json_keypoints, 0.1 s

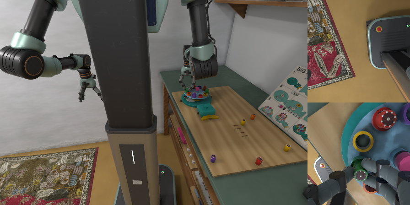R 319 -284 99, 0 0 -100, -27 -96 0, 8, tips 0 -13 145, 12 12 146, -12 12 147. L 159 282 110, 0 0 -100, -17 -99 0, 126, tips 0 75 145, 12 -74 147, -12 -74 147. Base. Camera -648 -142 608, 84 7 -54, 5 -100 -4
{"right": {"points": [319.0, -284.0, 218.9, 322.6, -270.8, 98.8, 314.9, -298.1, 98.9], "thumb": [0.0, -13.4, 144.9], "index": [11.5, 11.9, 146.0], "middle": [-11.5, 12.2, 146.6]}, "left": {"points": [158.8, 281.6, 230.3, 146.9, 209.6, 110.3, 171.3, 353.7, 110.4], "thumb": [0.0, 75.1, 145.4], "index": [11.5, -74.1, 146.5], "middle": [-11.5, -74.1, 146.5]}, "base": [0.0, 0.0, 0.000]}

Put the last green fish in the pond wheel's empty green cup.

{"right": {"points": [319.2, -284.0, 217.3, 321.7, -274.8, 97.3, 316.2, -294.0, 97.3], "thumb": [0.0, -13.5, 145.9], "index": [11.5, 10.9, 146.0], "middle": [-11.5, 11.2, 146.7]}, "left": {"points": [158.9, 281.5, 230.3, 146.8, 209.7, 110.2, 171.3, 353.7, 110.5]}}
